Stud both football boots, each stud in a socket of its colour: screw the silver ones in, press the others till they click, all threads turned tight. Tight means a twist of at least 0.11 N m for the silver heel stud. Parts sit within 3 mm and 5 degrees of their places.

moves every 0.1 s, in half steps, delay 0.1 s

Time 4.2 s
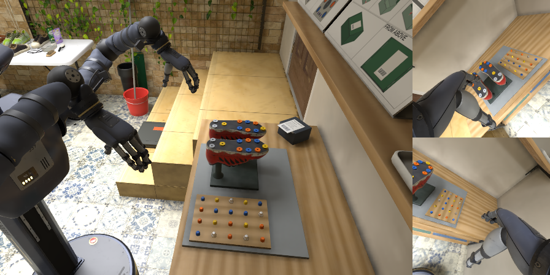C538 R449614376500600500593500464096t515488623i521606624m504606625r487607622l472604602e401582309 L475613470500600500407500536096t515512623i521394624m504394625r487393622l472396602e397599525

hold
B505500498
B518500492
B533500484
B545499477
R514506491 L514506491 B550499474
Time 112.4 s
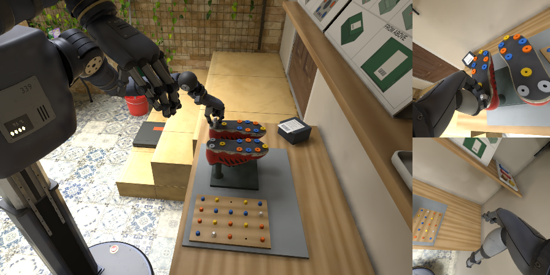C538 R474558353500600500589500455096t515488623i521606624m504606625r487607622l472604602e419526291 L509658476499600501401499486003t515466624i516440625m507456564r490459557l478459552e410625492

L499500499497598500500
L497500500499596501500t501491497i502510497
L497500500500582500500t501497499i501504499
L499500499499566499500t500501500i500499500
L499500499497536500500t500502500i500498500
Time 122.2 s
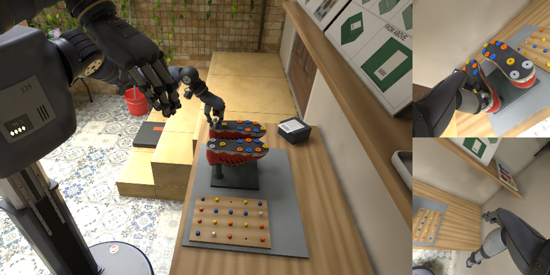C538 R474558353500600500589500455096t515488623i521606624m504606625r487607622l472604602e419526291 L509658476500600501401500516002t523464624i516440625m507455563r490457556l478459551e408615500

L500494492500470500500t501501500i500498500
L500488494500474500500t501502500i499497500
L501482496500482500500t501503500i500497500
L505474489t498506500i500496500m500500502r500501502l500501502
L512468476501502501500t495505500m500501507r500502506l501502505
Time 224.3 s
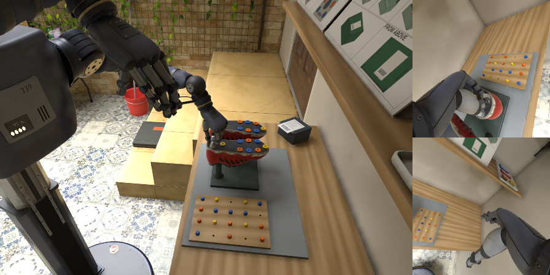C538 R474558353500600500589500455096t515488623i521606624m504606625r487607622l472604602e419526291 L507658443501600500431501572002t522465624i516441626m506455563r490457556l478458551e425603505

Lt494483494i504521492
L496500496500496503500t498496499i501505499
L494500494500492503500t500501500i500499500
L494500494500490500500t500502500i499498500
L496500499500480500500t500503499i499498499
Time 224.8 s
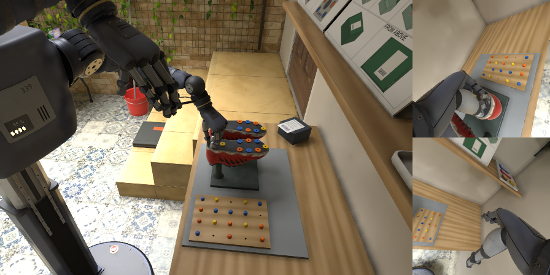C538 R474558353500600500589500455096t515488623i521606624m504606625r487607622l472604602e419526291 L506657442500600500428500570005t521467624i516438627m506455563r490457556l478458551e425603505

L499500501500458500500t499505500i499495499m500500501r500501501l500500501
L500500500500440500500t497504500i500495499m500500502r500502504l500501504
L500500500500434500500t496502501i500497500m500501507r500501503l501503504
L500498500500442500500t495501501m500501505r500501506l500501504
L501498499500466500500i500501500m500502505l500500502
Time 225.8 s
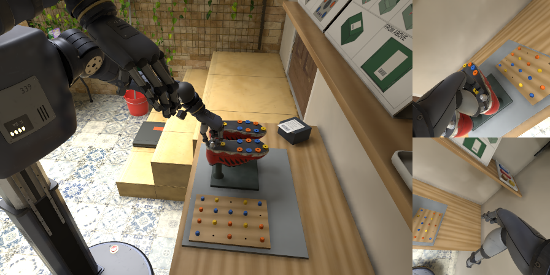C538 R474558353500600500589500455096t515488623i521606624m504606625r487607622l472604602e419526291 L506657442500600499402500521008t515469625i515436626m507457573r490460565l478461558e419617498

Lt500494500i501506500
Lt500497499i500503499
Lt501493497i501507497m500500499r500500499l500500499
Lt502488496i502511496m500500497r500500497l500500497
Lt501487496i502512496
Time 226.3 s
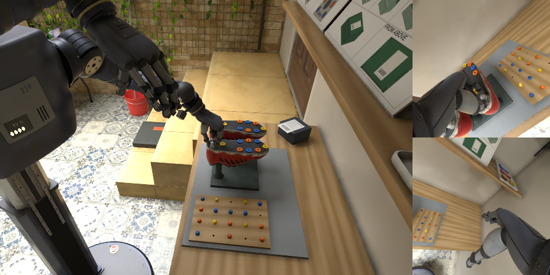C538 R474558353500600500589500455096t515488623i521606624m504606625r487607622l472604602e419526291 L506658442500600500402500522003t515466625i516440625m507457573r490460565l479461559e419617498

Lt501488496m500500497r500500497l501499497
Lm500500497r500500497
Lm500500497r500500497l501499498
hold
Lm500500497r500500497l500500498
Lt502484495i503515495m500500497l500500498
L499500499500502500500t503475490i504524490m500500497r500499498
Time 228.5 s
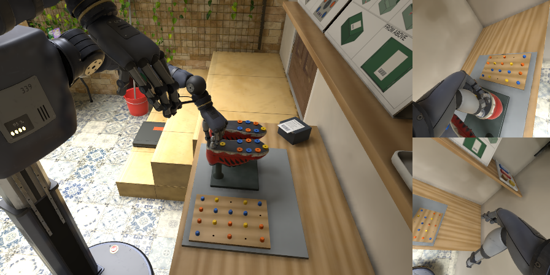C538 R474558353500600500589500455096t515488623i521606624m504606625r487607622l472604602e419526291 L507658443501600500434501575002t523464624i516441625m507455563r490457556l478459551e426601506

hold
L496498496500488503500t493483494i503519493
L494496494500474503500t498496499i501505499
L494496494500470500500t500501500i500499500
L496494496500470500500t501502500i500498500
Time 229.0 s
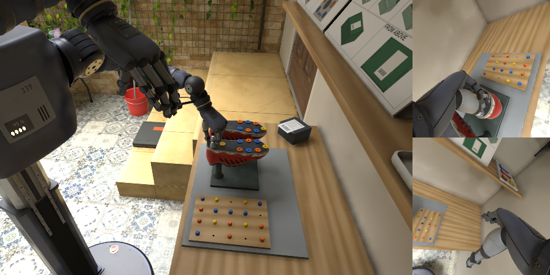C538 R474558353500600500589500455096t515488623i521606624m504606625r487607622l472604602e419526291 L507657443500600500425500567004t522466624i515439626m507455563r490457556l478459551e425602506

L496488496500474500500t501503499i500497499
L499482499500482500500t501500499i500501499e496504499
L500474500500490500500t499506500i500496500m500500502r500501501l500501501
L501468501t496513501i500488501m500499504r500500503
L501472501t494513501m500501505r500501504l500501504
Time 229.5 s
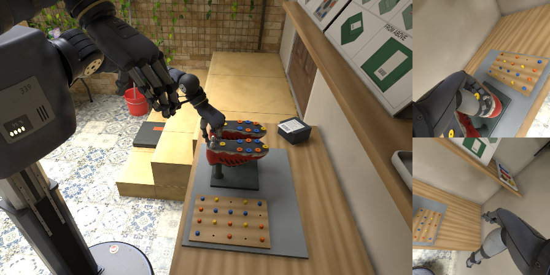C538 R474558353500600500589500455096t515488623i521606624m504606625r487607622l472604602e419526291 L506653442500600500415500553011t522470624i515435625m507455564r490457557l478459551e423605505

L499480499t495508500i500493500m499502508r500501503
L499490499t496503500r500503504l501501506
Lm500500505r500502504
Lm500500502r500502503l501501504
Lr500500502l500500502
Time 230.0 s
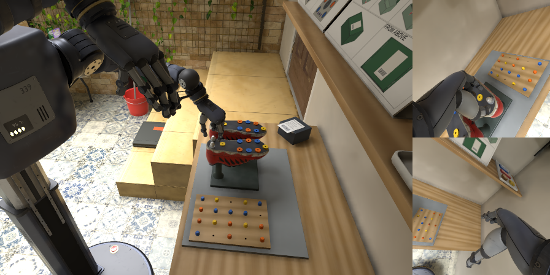C538 R474558353500600500589500455096t515488623i521606624m504606625r487607622l472604602e419526291 L506649442500600500415500553026t516481624i515425626m506456573r490460563l479461558e423603506

Lr500500502l500500501
Lt499504501i500495501m500500505
L500498500t499513501i501485501m499498520
Lt500523500i504477500m498478542
Lt500525498i505478498m498445543
Lt500518497i507485497m500446526
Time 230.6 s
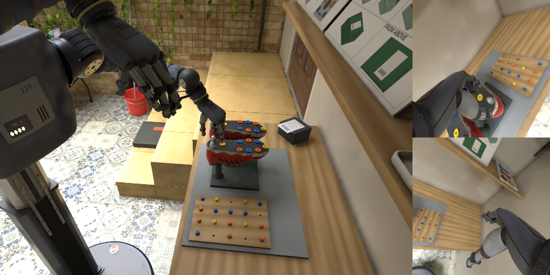C538 R474558353500600500589500455096t515488623i521606624m504606625r487607622l472604602e419526291 L506649442500600500415500553048t515494626i517409627m505453599r490460565l478461559e423603506

Lm502461507
Lm502484500
hold
hold
hold
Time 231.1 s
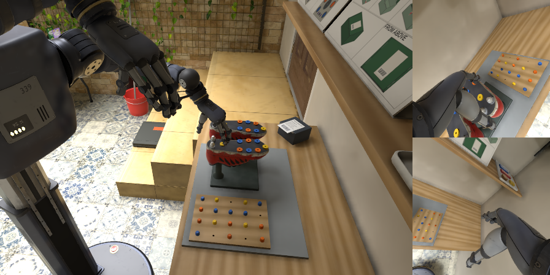C538 R474558353500600500589500455096t515488623i521606624m504606625r487607622l472604602e419526291 L506649442500600500415500553096t515512623i524394624m506394625r490460565l478461559e423603506

L503490497500498500500t500492501i500506501m500503500
L510484490t500483501i500516501m500512500
L525490474500496500500t500484501i500515501m500512500
L538502461500494500500t500487500i500513500m500512500
L545512457500492500500t500486500i500513500m500512500
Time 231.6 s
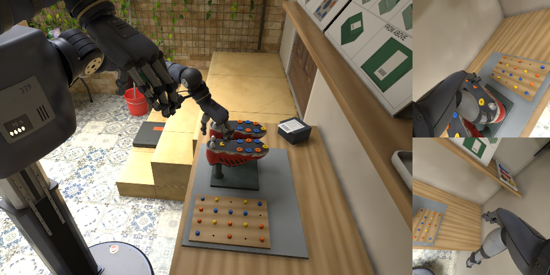C538 R474558353500600500589500455096t515488623i521606624m504606625r487607622l472604602e419526291 L510647439500600500414500551073t515496624i524410625m506406625r490460565l478461559e428602505

L546518458500490500500t500486500i500512500m500512500
L543522461500490500500t500487500i500512500m500512500
L540526461499490499500t500490500i500512500m500512500
L539528460499490499500t500492500i500505500m500512500
L539530460499490499500t500498500i500505500m500510500
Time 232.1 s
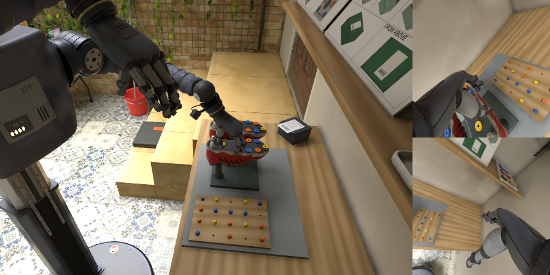C538 R474558353500600500589500455096t515488623i521606624m504606625r487607622l472604602e419526291 L522653427500600500410500543035t515477624i524430625m506425625r490460565l478461559e444604499

L540532458501490499500t500498500i500503500m500505500
L539534460501490499500t501495499i500504499m500502499
L538534461499490499500t502476493i499512497m500510496r500499498l501500498
L533538465499490499500t501495499i500503499m500503499r500499500l501500500
L528546471500490500500t501486495i499507498m500508497r500499499l500500499
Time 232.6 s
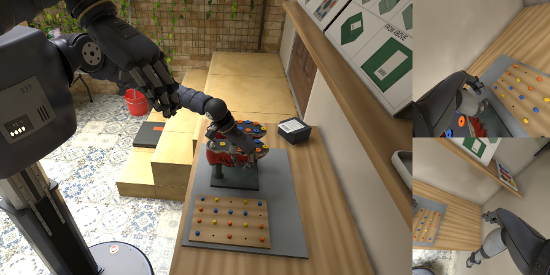C538 R474558353500600500589500455096t515488623i521606624m504606625r487607622l472604602e419526291 L532662416500600500406500534008t516461621i523439624m506438623r490460564l479461558e452618483

L524552476500490500500t499513504i500493502m500495503r500500502l500500501
L518556481501490499500t499512503m500495502
L511560488501490499500i501494502
L507562493499490499500
L504564496499490499500
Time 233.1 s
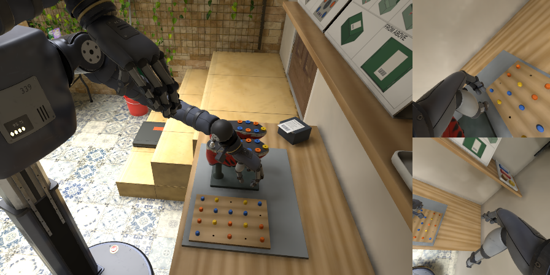C538 R474558353500600500589500455096t515488623i521606624m504606625r487607622l472604602e419526291 L537678411500600500403500525024t515472624i524433626m506434625r490460566l479461559e453627471

L501564499501490499500
L501562499501490499500
L501552499500494500500
L500538500500496500500
L500520500
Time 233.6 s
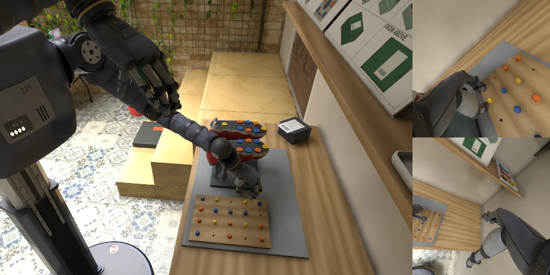C538 R474558353500600500589500455096t515488623i521606624m504606625r487607622l472604602e419526291 L538694410500600500402500518025t515473624i524433626m506433625r490460566l479461559e451633464

hold
hold
hold
hold
L500516500
L500530500t500498500i500502499m500502500
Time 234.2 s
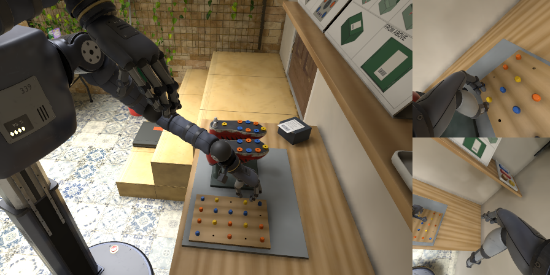C538 R474558353500600500589500455096t515488623i521606624m504606625r487607622l472604602e419526291 L538696410500600500401500517025t515473624i524433626m506433625r490460566l479461559e450634463

L500532500t500496500i499503500m500501500r500500499
L501526501t500497500i500503500m500502500r499500500
L500516500t500496500i500504500m500504500
L499506499t500497500i500505500
L499502499t500497500i500505500m500504500
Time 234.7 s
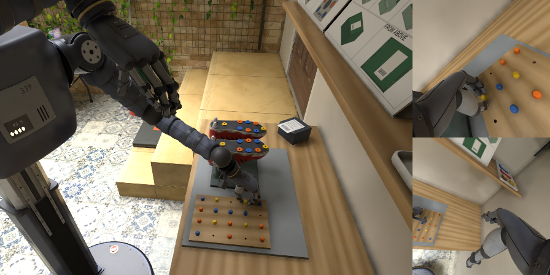C538 R474558353500600500589500455096t515488623i521606624m504606625r487607622l472604602e419526291 L538702411500600500401500517017t515469624i524438625m506437625r490460566l479461559e450635460

Lt500496500i500505500m500504500r501500500
Lt500496500i500505500m500504500
Lt500498500i500506500m500504500
Lt500501500i500500499m500504500
Lt500497499i499502499m500500499
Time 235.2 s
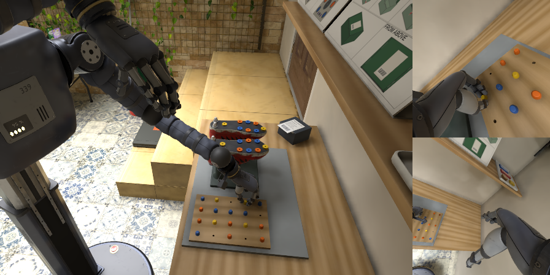C538 R474558353500600500589500455096t515488623i521606624m504606625r487607622l472604602e419526291 L538702410500600500401500517009t515467625i524444626m506442625r490460566l479461560e450635460

Lt501491498i499504499m500501499r500500498l500500499
Lt501490498i499505499r500500497l500500497
Lm500502499l501500497
L500494500500498500500m500503499r500500497
L499484501t501493498r500500497l501499498
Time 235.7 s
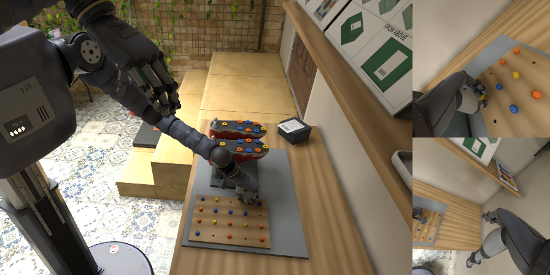C538 R474558353500600500589500455096t515488623i521606624m504606625r487607622l472604602e419526291 L538702410500600500401500517008t514465625i524444626m506442625r491460563l479461557e450635460

L501466501500498500500l500500498
L501450501500496500500r499500497l500500498
L500428503500494500500
L500414506500494500500t502493498r500499498l500499498
L503406508500496500500e515476528
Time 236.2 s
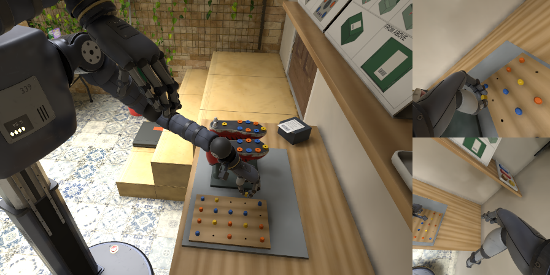C538 R474558353500600500589500455096t515488623i521606624m504606625r487607622l472604602e419526291 L538689411500600500401500513008t514466625i524444626m506442625r490460559l479460554e450634463

L506402514500494500500e519470529
L509402522499494501500r499499499l500499499
L510408532499494501500
L515414545500494500500
L519422558500494500500
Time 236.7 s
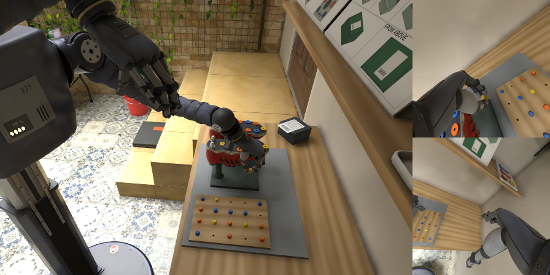C538 R474558353500600500589500455096t515488623i521606624m504606625r487607622l472604602e419526291 L540663417500600499400500507008t515466625i524444626m506442625r490458558l478459552e454626471

L524436570501494501500
L527450579501496501500
L530462587500496500500
L531472591500494500500
L530480593500494500500
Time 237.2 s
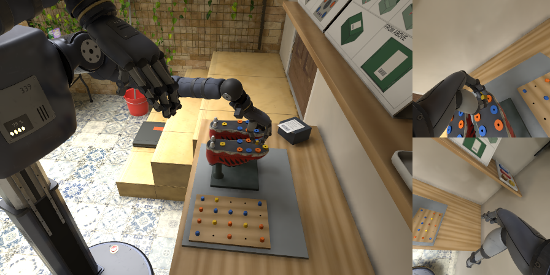C538 R474558353500600500589500455096t515488623i521606624m504606625r487607622l472604602e419526291 L548648438500600500400500502008t515466625i524444626m506442625r490458558l478459552e457616481

L531488594500494500500
L531496594500494500500
L533500593500494500500
L528508586500494500500
L525514575501494499500
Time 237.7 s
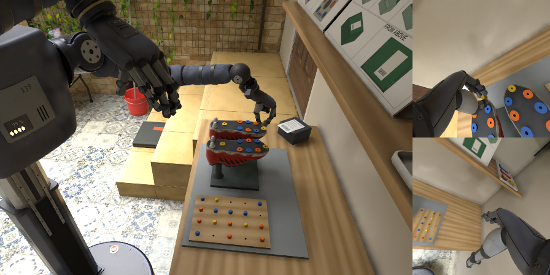C538 R474558353500600500589500455096t515488623i521606624m504606625r487607622l472604602e419526291 L557646464500600499400500497008t515466625i524444626m506442625r490458558l478459552e457609487

L518520551
L509520528500498500500
L502512510500498500500
L500504500
hold
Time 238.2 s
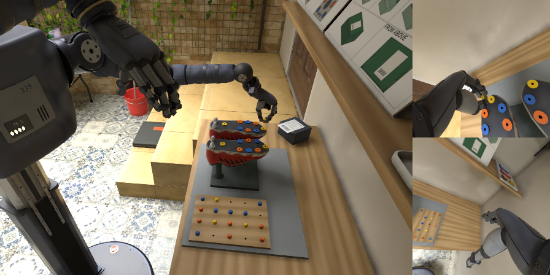C538 R474558353500600500589500455096t515488623i521606624m504606625r487607622l472604602e419526291 L560651474500600499400500494008t515466625i524444626m506442625r490458558l478459552e457608487

hold
L500500500
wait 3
L500514497
L499528496
L499528496
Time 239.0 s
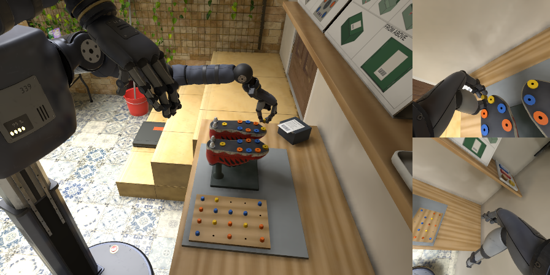C538 R474558353500600500589500455096t515488623i521606624m504606625r487607622l472604602e419526291 L560652473500600499400500494008t515466625i524444626m506442625r490458558l478459552e457609486

L500520500
L500516500
L499514499
L499508499
hold
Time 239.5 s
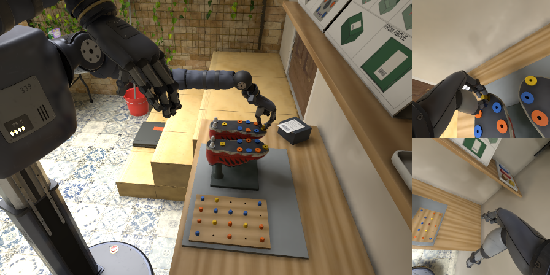C538 R474558353500600500589500455096t515488623i521606624m504606625r487607622l472604602e419526291 L560658473500600500400500494008t515466625i524444626m506442625r490458558l478459552e457611485

hold
Lt501496499i500502499m500501499
L500498500t500501500i500501500m500501500
L500496500t500502500i500499500m500498500
L500494500t500503500i499497500m500497500
L500488500t500503500i499496500m500496500
L497482500t500504500i500492500m500495500r500500502l500500502
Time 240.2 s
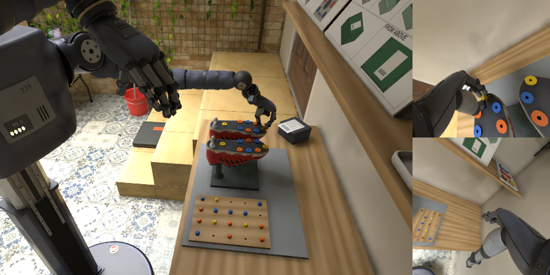C538 R474558353500600500589500455096t515488623i521606624m504606625r487607622l472604602e419526291 L560658473500600500400500494012t515468625i524442626m506440625r490458558l478459552e457611485

L490482504r500501504
L482486507i500497499l501503503
L479494510r500500504l501502503
L480504509r500499503l500500503
L490514504r500500502l500500503
